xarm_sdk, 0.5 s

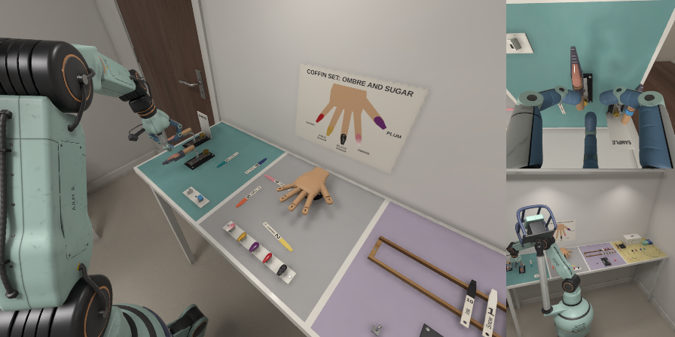R 384 411 968, 24 0 -97, 48 87 12, 30, tips 0 -23 132, 20 11 133, -20 12 132. Base. Camera 116 -322 1449, 51 55 -66, 70 -71 -6
arm.set_servo_cartesian([383.6, 410.8, 967.6, 173.1, 12.2, 149.6])
arm.set_gripper_position(181)
arm.move_thumb(0.0, -23.1, 132.4)
arm.move_index(19.7, 11.3, 132.6)
arm.move_middle(-20.3, 11.8, 132.4)
base.move(0.0, 0.0, 0.0)

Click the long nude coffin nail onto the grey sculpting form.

arm.set_servo_cartesian([383.7, 410.8, 967.5, 173.1, 12.1, 149.5])
arm.set_gripper_position(224)
arm.move_thumb(0.0, -16.1, 136.4)
arm.move_index(16.5, 9.1, 140.0)
arm.move_middle(-40.3, 23.0, 141.3)
